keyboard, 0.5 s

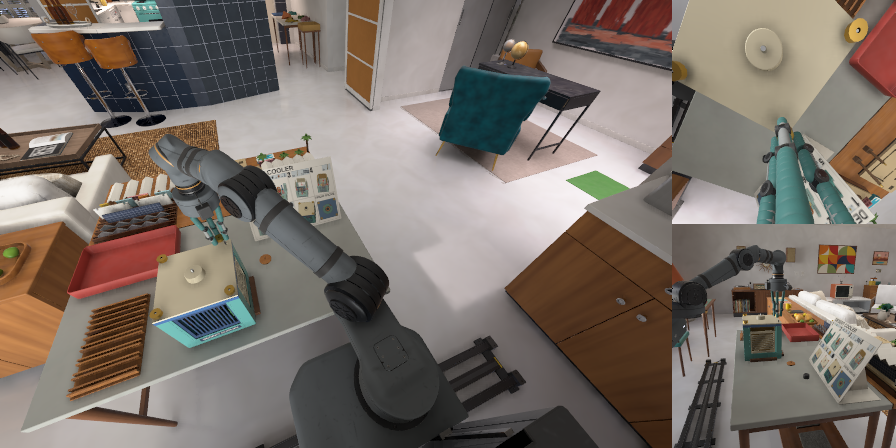R -376 605 494, 0 100 -1, -99 -1 -13, 25. Base. Camera 874, 0 74 67, 100 0 0

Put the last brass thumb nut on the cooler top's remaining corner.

> d4 f18 w5 x25
